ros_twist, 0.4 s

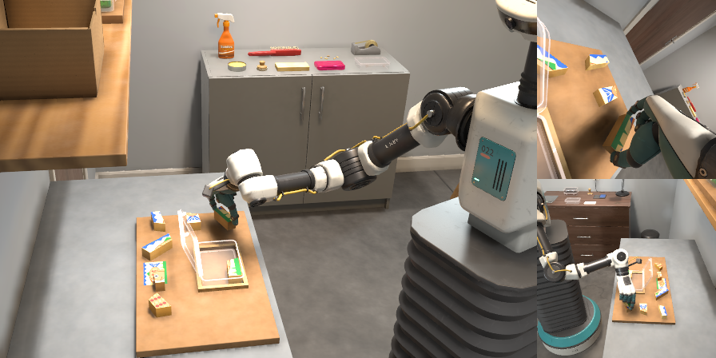R 358 -579 62, -20 -4 -98, 15 -99 1, 49, tips 15 3 124, 15 91 126, 6 44 67, -10 41 60, -22 40 55. Base. Camera 1057 676 952, -49 -73 -48, -84 54 4

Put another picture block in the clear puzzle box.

twist: {linear: {x: 0.021, y: -0.018, z: 0.015}, angular: {x: 0.00, y: 0.00, z: 0.33}}
gripper: {position: 0.034}
thumb: {thumb_x: 0.000, thumb_y: 0.000, thumb_z: 0.000}
index: {index_x: 0.000, index_y: 0.000, index_z: 0.000}
middle: {middle_x: 0.000, middle_y: 0.000, middle_z: 0.000}
ring: {ring_x: 0.000, ring_y: 0.000, ring_z: 0.000}
little: {little_x: 0.000, little_y: 0.000, little_z: 0.000}
cmd_vel: {linear: {x: 0.000, y: 0.000}, angular: {z: 0.000}}
